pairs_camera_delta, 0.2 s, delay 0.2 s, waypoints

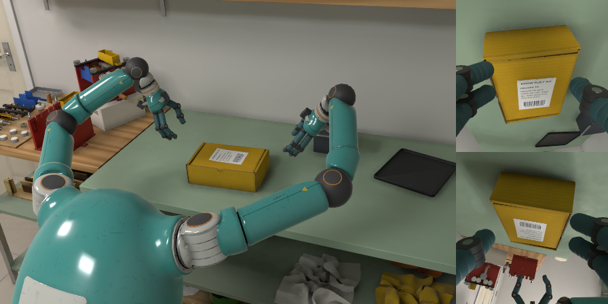R 197 -33 1579, -48 50 72, -29 69 -67, 66, tips 0 -42 146, 12 41 147, -12 41 147. L -170 -80 1713, 48 76 45, 36 -63 69, 66, tips 0 42 146, 12 -41 147, -12 -40 147. Base. Camera 942, -7 -87 -49

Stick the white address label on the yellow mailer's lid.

R: position x=+0 y=+1 z=+0 rotation rx=+0.0 ry=+0.0 rz=+0.0 grip=-1 thumb thumb_x=+0 thumb_y=+0 thumb_z=+0 index index_x=+0 index_y=-1 index_z=+0 middle middle_x=+0 middle_y=+0 middle_z=+0 | L: position x=-57 y=-17 z=+4 rotation rx=+3.7 ry=+3.0 rz=-1.4 grip=+1 thumb thumb_x=+0 thumb_y=+0 thumb_z=+0 index index_x=+0 index_y=+0 index_z=+0 middle middle_x=+0 middle_y=-1 middle_z=+0 | base forward=+0 left=+0 turn_left=+0.0
